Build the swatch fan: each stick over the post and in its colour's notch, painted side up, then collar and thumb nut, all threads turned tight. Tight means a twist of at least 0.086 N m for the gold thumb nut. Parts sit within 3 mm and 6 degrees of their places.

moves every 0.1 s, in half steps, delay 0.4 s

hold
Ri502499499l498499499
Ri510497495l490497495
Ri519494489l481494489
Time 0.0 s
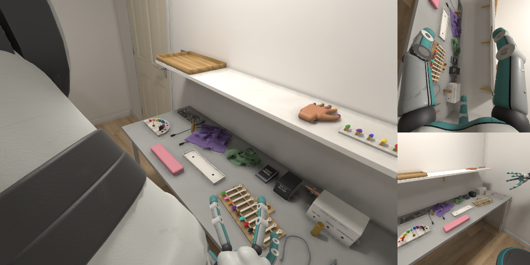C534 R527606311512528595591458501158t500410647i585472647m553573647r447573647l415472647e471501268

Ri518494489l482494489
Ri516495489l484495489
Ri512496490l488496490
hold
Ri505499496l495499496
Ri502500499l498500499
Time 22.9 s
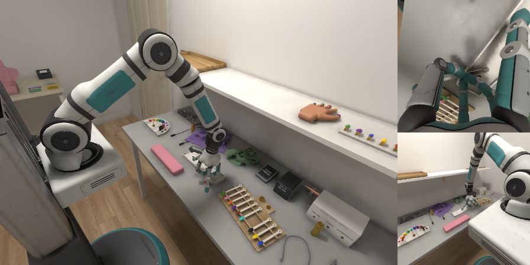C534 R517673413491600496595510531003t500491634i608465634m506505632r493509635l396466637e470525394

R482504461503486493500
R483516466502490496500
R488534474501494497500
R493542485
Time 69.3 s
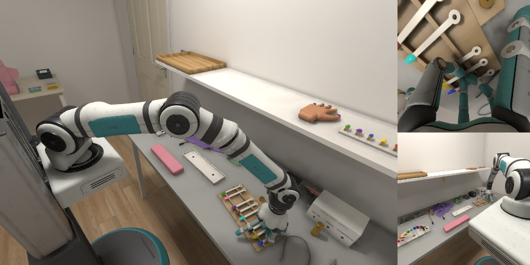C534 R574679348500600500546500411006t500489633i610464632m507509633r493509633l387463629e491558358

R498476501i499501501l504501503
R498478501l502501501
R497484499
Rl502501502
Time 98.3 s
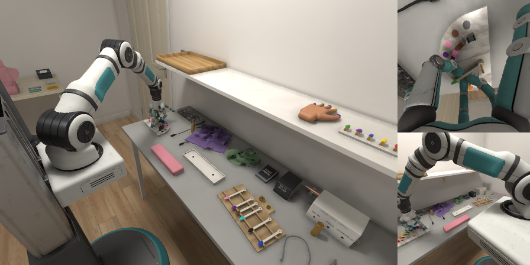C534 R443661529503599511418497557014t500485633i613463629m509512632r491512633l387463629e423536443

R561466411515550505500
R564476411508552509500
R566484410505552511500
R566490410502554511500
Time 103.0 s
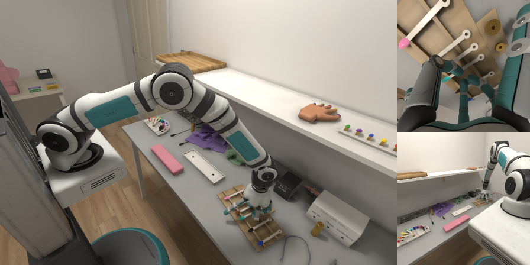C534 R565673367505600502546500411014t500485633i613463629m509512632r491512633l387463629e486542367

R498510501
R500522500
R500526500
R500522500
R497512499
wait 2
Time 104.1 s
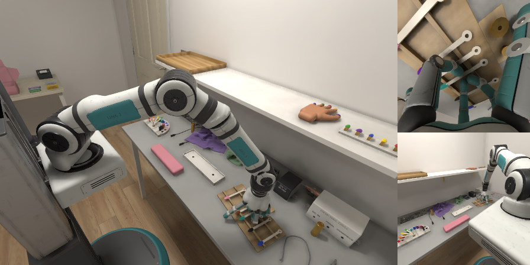C534 R565679367505600502546500411014t500485633i613463629m509512632r491512633l387463629e488546366

Rt500505500m497496500r503496500
Rt500505500m497496500r503496500
Rt500501499m499499499r501499499
R497498499t500502497i497501503m498498497r501498497l502501502
R497494499i495502504l503501503
R497484499i495502505l504501504
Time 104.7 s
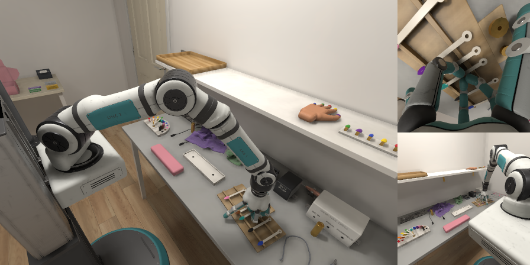C534 R565679367505600502546500411006t500489634i613463629m507509634r493509634l387463629e488546367

R497478499l505501504
R497478499i496501503m499499499l506502505
R498478501i499500501
R498480501
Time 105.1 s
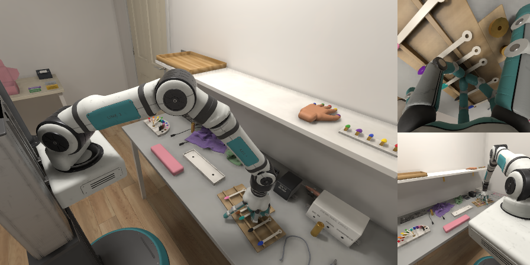C534 R565678367505600502546500411007t500489633i610464632m507509633r493509633l389464631e487545367

R498486501i499500501l502501501
R497494499i500500499
hold
hold
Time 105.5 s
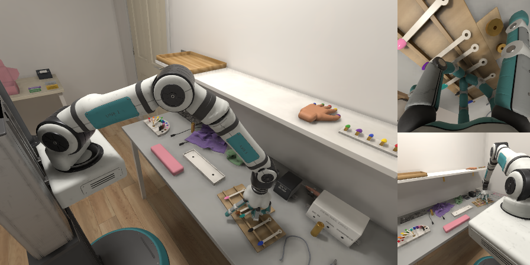C534 R565674367505600502546500411007t500489633i607465635m507509633r493509633l395466636e486542367

R493480504500498500500
R485460514499494498500
R471444536498486494500
R454442558497476488500
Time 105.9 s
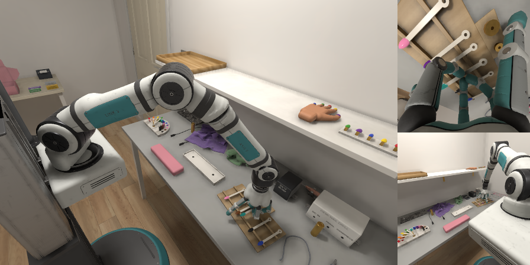C534 R565673367505600502546500411007t500489633i605466636m507509633r493509633l397466636e486542367

R444440572497468481500
R438440578497464476500
R435446580495460474500
R434454583497458476500
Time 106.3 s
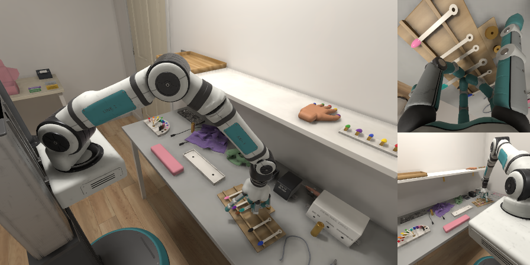C534 R561665372508600502553498415007t500489633i603466637m507509633r493509633l397466636e479530370

R433462584495456482500
R434470585494452487500
R433480588494448494500
R433486588492448498500
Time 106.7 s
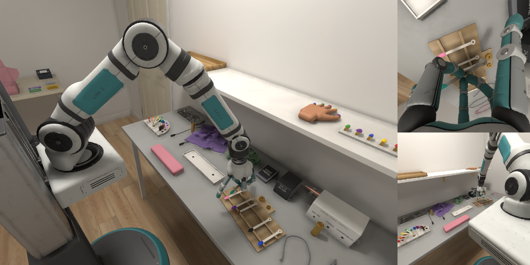C534 R548653389525597503573483434007t500489633i603466637m507509633r493509633l397466636e464514378

R433492588490446499500
R431496589490444499500
R431500589491444497500
R431500589491442497500
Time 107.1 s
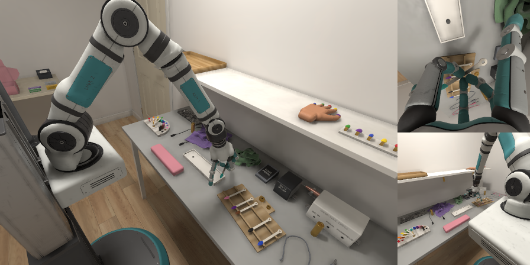C534 R534647408531595509590474465007t500489633i603466637m507509633r493509633l397466636e454507384

R431498589491440497500
R430498588492440495500
R432498586492438495500
R433498588491438494500t500503498m499499500r502497498
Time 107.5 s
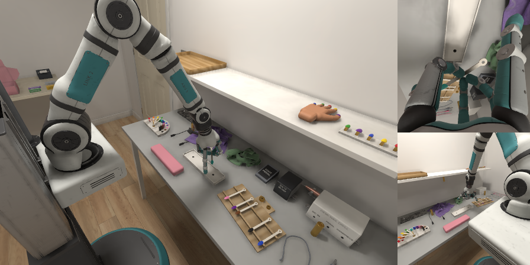C534 R519647428528595514595471507007t500489633i603466637m507509633r493509633l397466636e448505392

R433498588493438493500
R431498589493440493500
R431498589495440492500m499498498
R433500588495440492500
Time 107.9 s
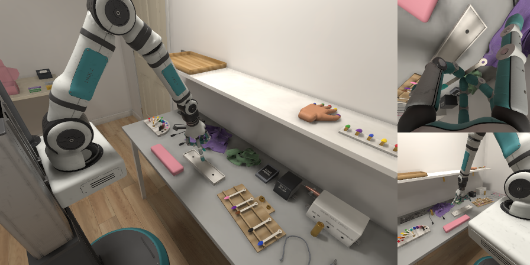C534 R505647447524595519581470551007t500489633i603466637m507509633r493509633l397466636e442505399

R433498588495440492500
R432498586495440492500
R432498586496442491500
R433498588498444489500
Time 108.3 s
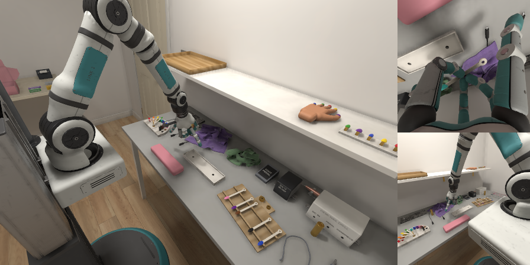C534 R490647467521595523548469582007t500489633i603466637m507509634r493509633l397466636e437506407

R433500588498446489500
R432504586496448491500
R434510585491450494500
R435514587486452497500
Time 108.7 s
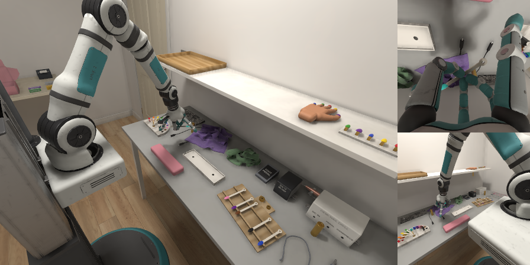C534 R475647487516595527505471596007t500489633i603466637m507509633r493509633l397466636e432509415

R437520588479454504500
R438526585472456508500
R442532580470462509500
R448534574472466508500
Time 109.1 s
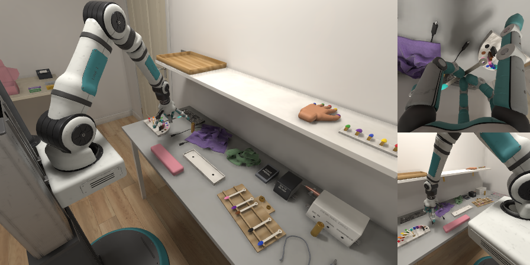C534 R460649507511596527467478592007t500489633i603466637m507509633r493509633l397466636e427516426

R451536567477470508500
R451536565481474507500
R463534550489480505500
R478530528497488502500
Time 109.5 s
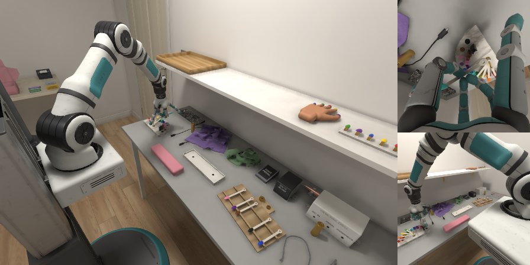C534 R447656525500600508440494580007t500489633i603466637m507509633r493509633l397466636e425535442

R490518511501494502500
hold
hold
hold
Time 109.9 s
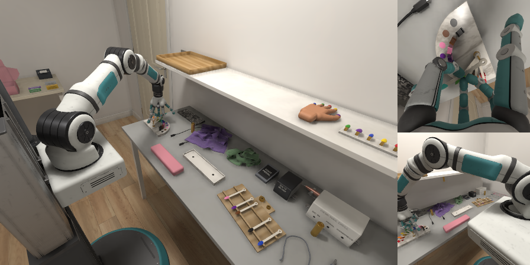C534 R438664537496600495427500569007t500489633i603466637m507509633r493509633l397466636e423554451

R501498497
hold
R504498495
hold
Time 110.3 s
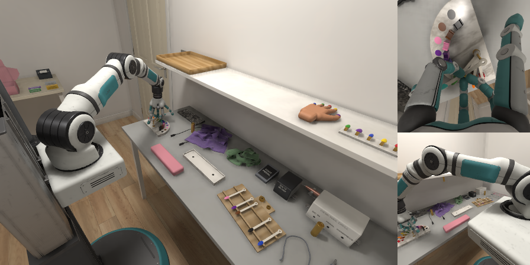C534 R437666538495600495426500567007t500489633i603466637m507509633r493509633l397466636e423555452

hold
hold
hold
hold
hold
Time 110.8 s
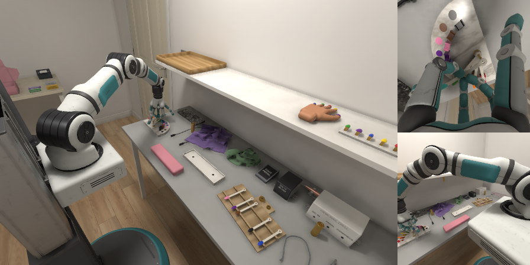C534 R438666538495600495426500567007t500489633i603466637m507509633r493509633l397466636e423555452

R500500496
R500502496
R501502497
R501502497
R501502497
hold
R499500498
hold
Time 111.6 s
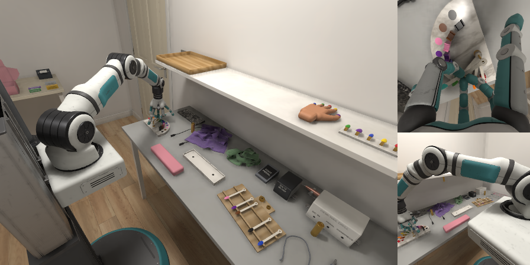C534 R438667537495600495426500567007t500489633i603466637m507509633r493509633l397466636e423556452

hold
hold
hold
R500498496
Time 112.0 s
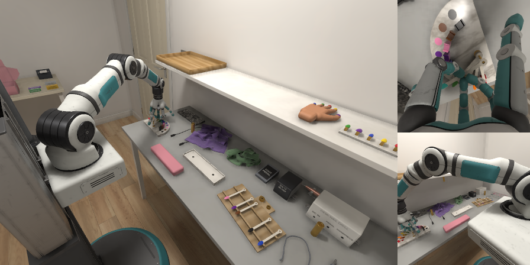C534 R438668537495600495426500567007t500489633i603466637m507509633r493509633l397466636e423556452

hold
hold
hold
Rt500502499m498499499r502497497
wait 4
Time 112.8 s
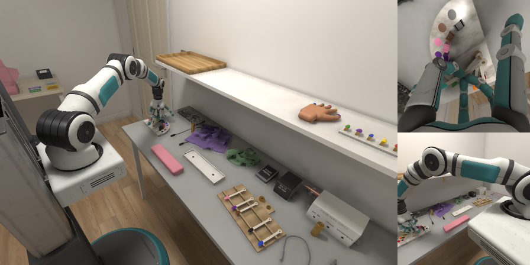C534 R438668537495600495426500567007t500489633i603466637m507509633r493509633l397466636e423556452

hold
R501506497
R501514497503500501500
R501520497504498502500
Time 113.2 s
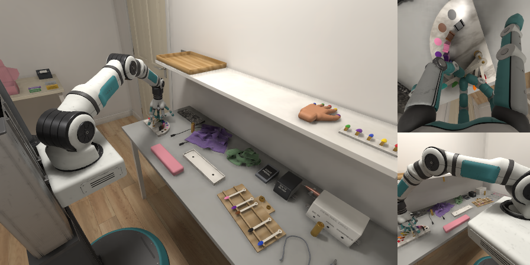C534 R438668537495600495426500567006t500489633i603466637m507509633r493509633l397466636e423556452

R501518497504498502500
R500518496
R498516497
R499508498
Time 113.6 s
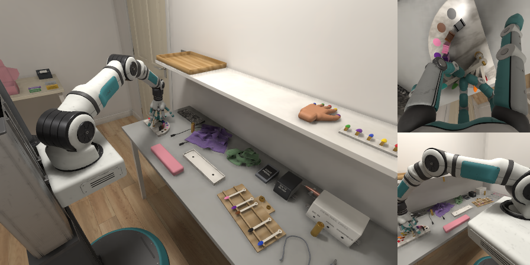C534 R438671537495600497426498567006t500489633i603466637m507509633r493509633l397466636e423557452

hold
R501498497
hold
Ri504499497m499499499r501498499
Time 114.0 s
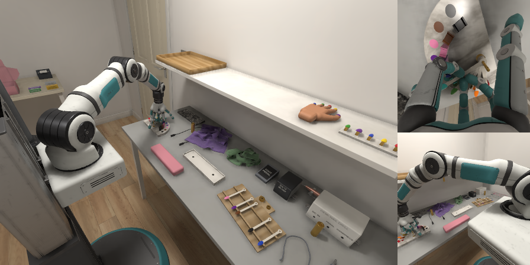C534 R437674537494600497426497567006t500489633i603466637m507509633r493509633l397466636e423559453

Rt500501500i501500499m500499500r500499500
Rt500499500i500500501m500501500r500501500
Ri499500501
Rt500498500i498500501m501501500r499501500
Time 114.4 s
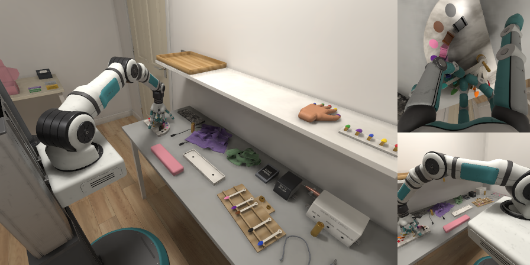C534 R438674537494600497426497567006t500489633i604466637m507509633r493509633l397466636e424560453

Rt500496500i503499498m502503500r498503500l497499498
Ri506498495l494498496
Rt500498499i508498493m501502499l494498495
Ri506498494l494498495
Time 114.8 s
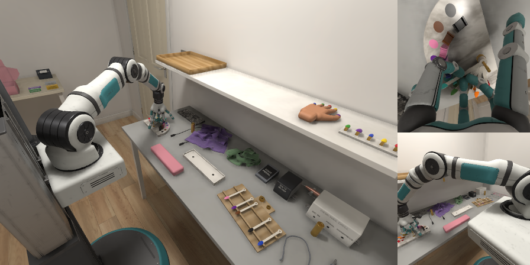C534 R438675537494600497426497567008t500488633i603466637m507510633r493510633l397466636e424560453

Ri504499496
Ri503499497
Rl498499499
hold
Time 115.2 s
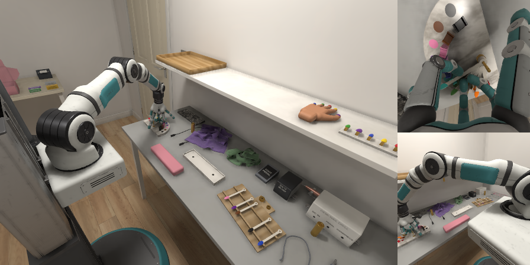C534 R438675537494600497426497567014t500485633i609465632m509512633r491512633l391465632e424560453

R500494496
R503478491501504502500
R511460484503508501500l499500499
R526448462508514497500
R539444442515520493500
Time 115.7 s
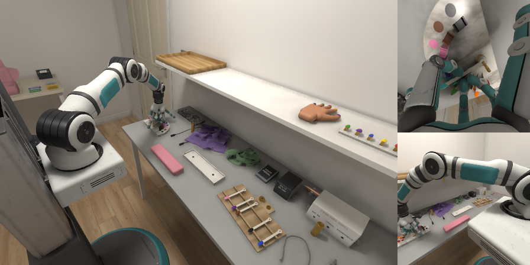C534 R438674537494600497426497567014t500485633i612464630m509512632r491512633l387463629e424559453

R546442430521524491500l498499498
R546442428525528491500
R549446421528532489500
R555450415528534489500l499500499
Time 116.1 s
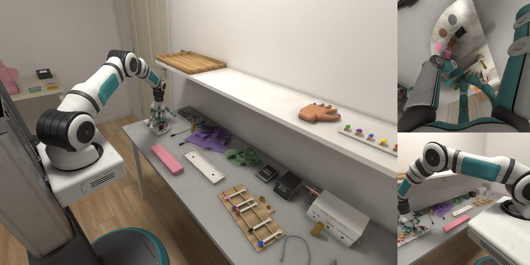C534 R441666532495600502431495572014t500485633i612464629m509512632r491513633l389464631e425543446

R557456411525536494500
R559464410516540499500
R560476409509542503500
R562484408503542505500l498499498
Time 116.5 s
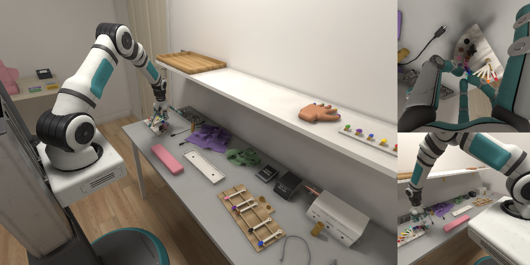C534 R452655517505597522448484584014t500485633i612464629m509512632r491513633l387463629e427520431

R564490407502544506500
R565494408501546509500
R565498408501548509500l499500499
R566498407503550508500
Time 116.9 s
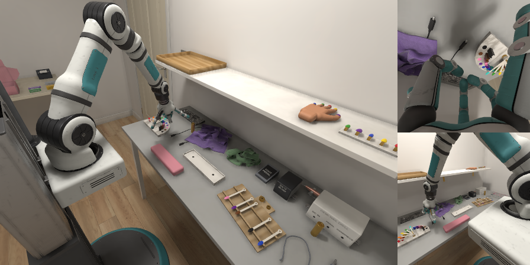C534 R466648498513594530474474593014t500485633i612464629m509512632r491513633l389464631e430510418

R564498407504550507500
R564498407504550507500
R564498407504552507500
R565498408504552507500
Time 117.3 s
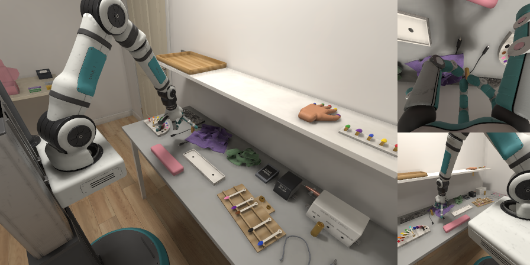C534 R480647479517595526510472595014t500485633i612464629m509512632r491513633l387463629e435507409

R565498408504552507500
R565498406506554506500
R564498407506554506500
R565498408508554505500
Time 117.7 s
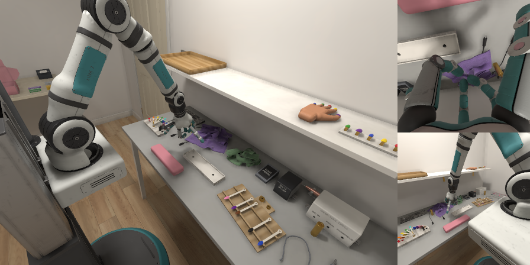C534 R494647459522595522547470583014t500485633i612464629m509512632r491513633l387463629e439505401

R565498408507554503500
R564500407507554503500
R564498407507554503500
R564498407508552502500
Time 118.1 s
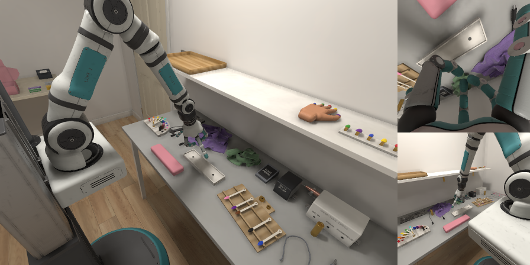C534 R508647439525595518577470557014t500485633i612464629m509512632r491513633l387463629e444504393

R565498408508552502500
R565500408508552502500
R564498407508550502500
R562498408507548500500
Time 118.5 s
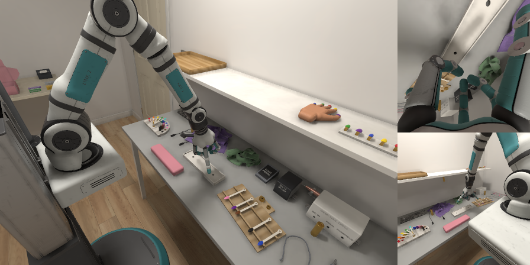C534 R522647420528595513593470520014t500485633i612464629m509512632r491513633l387463629e450505386

R563498410509548499500
R563500410509548499500
R563504410506546498500
R563510410506542498500
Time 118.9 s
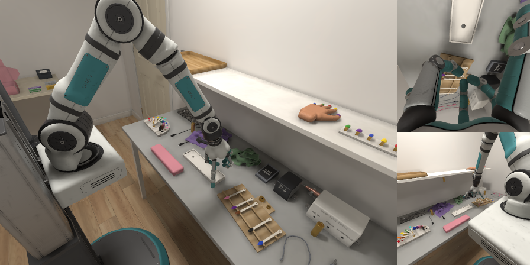C534 R536647400530595508594471481014t500485633i612464629m509512632r491513633l387463629e456508379

R561518411508540505500
R561526411508540512500
R562534415506538520500
R559542417503536527500
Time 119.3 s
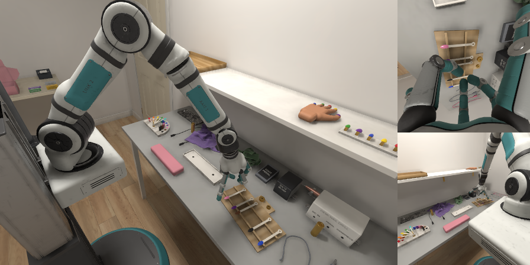C534 R550648380532595503581473449014t500485633i612464629m509512632r491513633l387463629e464513372

R555546422504532528500
R552546429505528526500
R547546436503526519500
R541548442501522513500i501500500
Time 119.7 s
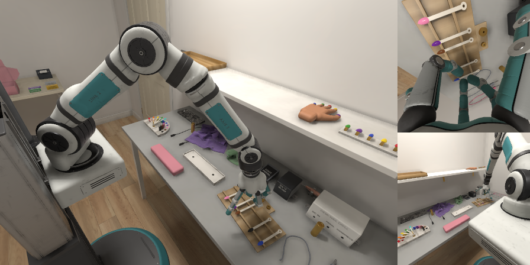C534 R562653364524597500567483428014t500485633i612464629m509512632r491513633l387463629e473522366

R531544456501516509500
R515536476499508503500
R505524492499504498500
R500510500
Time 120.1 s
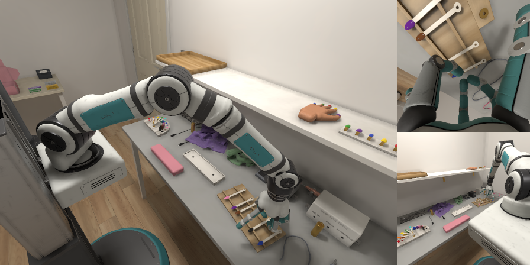C534 R574666346503600500549499413014t500485633i612464629m509512632r491513633l387463629e489550357

hold
hold
hold
R497496499
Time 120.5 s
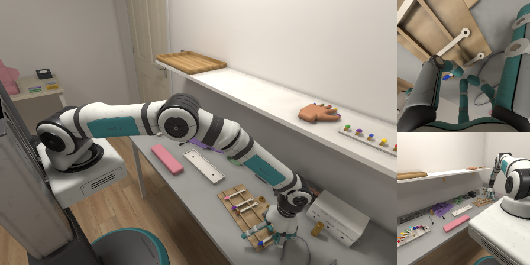C534 R578673342500600500544500410014t500485633i613464629m509512632r491513633l387463629e491558355

hold
R496496500
R494496502
hold
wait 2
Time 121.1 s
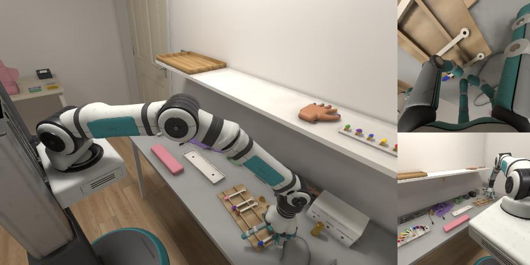C534 R578673342500600500544500410014t500485633i613464629m509512632r491513633l387463629e491558355

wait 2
R498510501500498500500
R499522503
R498526504500498500500
R498520501
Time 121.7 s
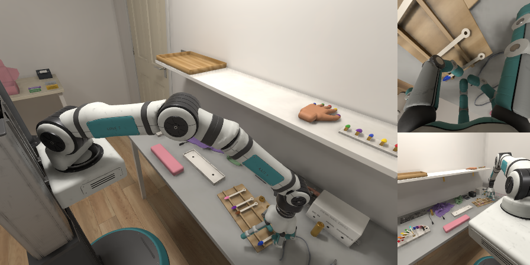C534 R577673342500600500544500410014t500485633i613464629m509512632r491513633l387463629e491557355

R497512499
hold
hold
hold
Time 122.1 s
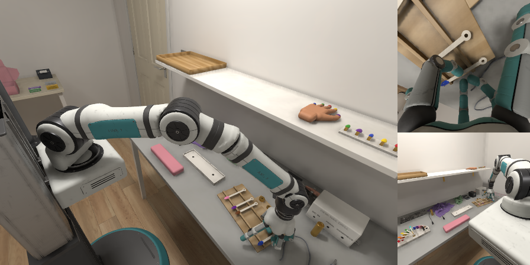C534 R577678342500600500545500411014t500485633i613464629m509512632r491513633l387463629e492561355

Rt500503500m498497500r502497500
Rt500505500m497496500r503496499
hold
Rt500505500m497496500r503496500
Rt500501500m500499500r503496500
Rt500502499m499499499r501499499l501500501
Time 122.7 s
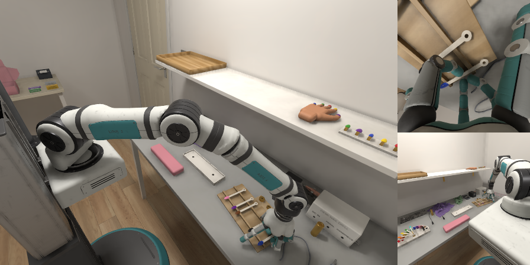C534 R577679342500600500545500411012t500487633i613464629m508511633r491512633l387463629e492562355

Rt500502497i498501502r501499497l504501503
Ri496501503m498499498l505501504
R497494499i496501504l504501504
R497488499i496501504m499498498l505502504
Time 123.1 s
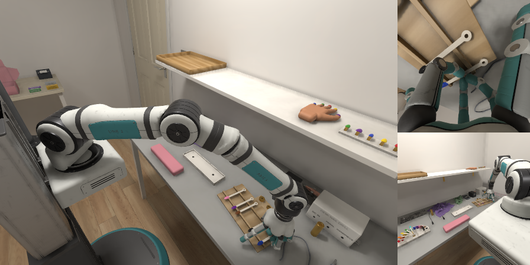C534 R577679342500600500545500411006t500489634i613464629m507509634r493509634l387463629e492562355

R497482499i495502504l505502504
R497478502t500502499i498501502l503501503
R497478502l502501502
R498478501
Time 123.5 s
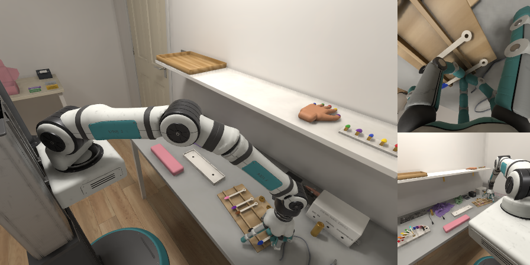C534 R577679342500600500545500411007t500489633i610465632m507510633r493510633l391464633e492561355

R499482498i502499498l500500499
R497490499
Rl500500499
hold
